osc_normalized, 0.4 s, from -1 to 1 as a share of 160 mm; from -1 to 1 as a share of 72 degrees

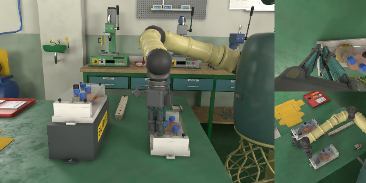R 624 265 942, -1 0 -100, -47 -88 0, 8. Base. Camera 762 1029 1271, -9 -97 -25, -100 9 2

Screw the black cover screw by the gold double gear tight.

[-0.031, -0.023, -0.001, -0.003, -0.003, -0.621, 1.00, 0.000, 0.000, 0.000]
